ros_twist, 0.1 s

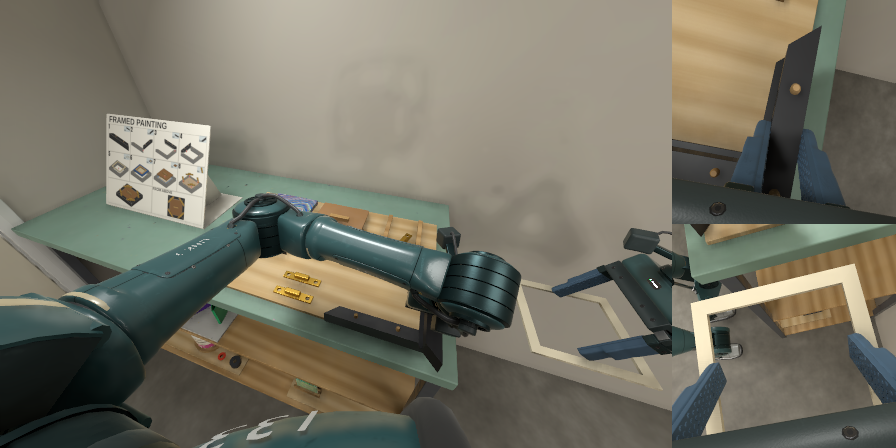R 438 -274 99, 0 50 -87, 100 0 0, 105. L 397 -59 83, 49 -1 -87, 0 -100 1, 24. Base. Camera 110 28 462, 74 26 -62, 33 -94 0

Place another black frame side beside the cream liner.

right_twist: {linear: {x: 0.000, y: 0.000, z: 0.000}, angular: {x: 0.00, y: 0.00, z: 0.00}}
right_gripper: {position: 0.108}
left_twist: {linear: {x: 0.149, y: 0.002, z: -0.017}, angular: {x: 0.00, y: 0.00, z: 0.00}}
left_gripper: {position: 0.016}
cmd_vel: {linear: {x: 0.000, y: 0.000}, angular: {z: 0.00}}
